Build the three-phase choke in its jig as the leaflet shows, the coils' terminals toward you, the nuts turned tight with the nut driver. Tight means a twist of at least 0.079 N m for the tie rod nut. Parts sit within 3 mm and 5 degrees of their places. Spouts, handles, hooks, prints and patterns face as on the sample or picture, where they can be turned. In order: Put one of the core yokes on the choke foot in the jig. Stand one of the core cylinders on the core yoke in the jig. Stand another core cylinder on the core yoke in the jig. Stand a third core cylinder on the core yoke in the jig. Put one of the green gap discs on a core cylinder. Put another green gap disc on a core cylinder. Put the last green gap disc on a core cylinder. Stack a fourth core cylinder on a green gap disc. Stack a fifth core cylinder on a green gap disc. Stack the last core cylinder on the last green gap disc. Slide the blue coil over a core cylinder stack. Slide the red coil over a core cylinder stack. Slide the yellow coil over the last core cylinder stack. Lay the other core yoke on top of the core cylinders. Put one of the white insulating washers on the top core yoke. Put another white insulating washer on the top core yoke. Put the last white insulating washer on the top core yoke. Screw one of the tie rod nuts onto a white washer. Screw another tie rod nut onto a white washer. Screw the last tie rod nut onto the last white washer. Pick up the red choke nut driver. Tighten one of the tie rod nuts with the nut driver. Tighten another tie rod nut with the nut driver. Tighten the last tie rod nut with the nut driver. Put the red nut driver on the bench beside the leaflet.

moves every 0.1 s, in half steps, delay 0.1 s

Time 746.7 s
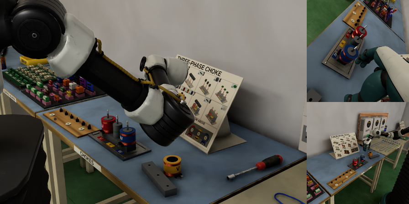C520 R496629552500600500439500579070t515505625i524590625m507590625r490540566l478539559e506580454

R558540430500476500500
R552538435500474500500
R539530451500478500500
R524520467499484498500
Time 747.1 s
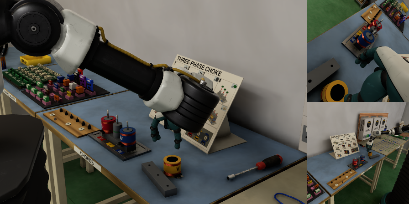C520 R509638537500600500426500567070t515505625i524590625m507590625r490540566l478539559e516569446

R511508482
hold
hold
hold
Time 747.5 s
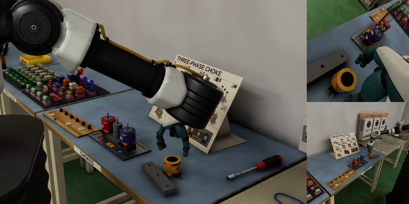C520 R513641532501600500421500562070t515505625i524590625m507590625r490540566l478539559e517567445

hold
hold
R496498502
hold
hold
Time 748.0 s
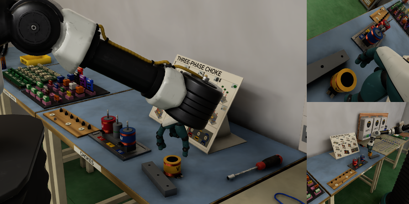C520 R513641533500600500421500562070t515505625i524590625m507590625r490540566l478539559e517568446

hold
R496510495
R493526490
R494536492501500502500
R496534495
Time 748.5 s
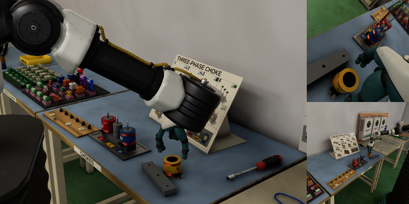C520 R512645531500600500421500562070t515505625i524590625m507590625r490540566l478539559e515572445

R496526500
R497518499
hold
hold
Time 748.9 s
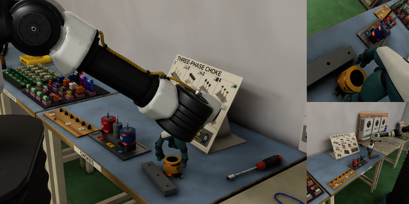C520 R512650531499600500421499562070t515505625i524590625m507590625r490540566l478539559e512575446

hold
R497498499
Rt500504500i500495500m500495500
hold
Rt500504500i500495500m500495500
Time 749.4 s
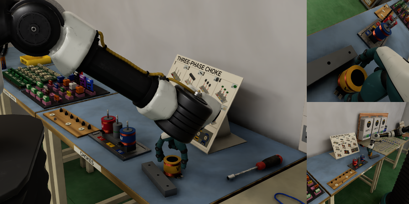C520 R512651531500600500421499562065t515506625i524587625m507587625r490540566l478539559e512575446

Rt500504500i500495500m500495500
Rt500504500i500495500m500495500
Rt500504500i500495500m500495500
Rt500504500i500495500m500495500
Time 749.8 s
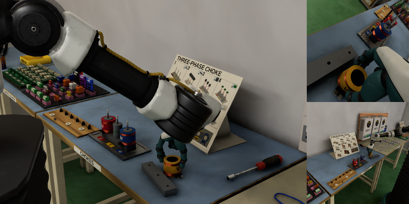C520 R512650531500600500421499562054t515511625i524581625m507581625r490540566l478539559e512575446

Rt500504500i500495500m500499500
Rt500504500i499500500m500501500
Ri499498500m500498500
Rt500513498i499493499m499493499r500501498l501501498
Rt501521496i499488498m499489497r500500497
Rt501522496i499487498m500488497r500500497l501501497
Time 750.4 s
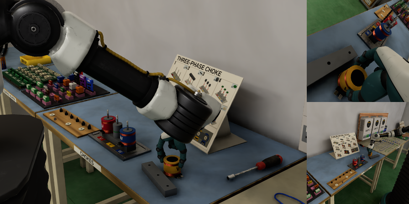C520 R512651531500600500421499562048t515516624i524578625m506579625r490540564l479540558e512575446

Rt502523495i499486498m500487497r500500497
Rr500500497l500500498
Rr500500497l500500498
Rr500500497l500500498
hold
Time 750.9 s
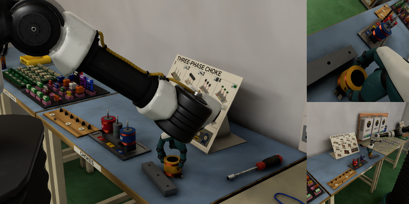C520 R512651531500600500421499562047t515515624i524577625m506578625r490540561l479540555e512575446

Rt501524495r500501497l500501498
R497492499
R497480499
R498462501r500501499l500501498
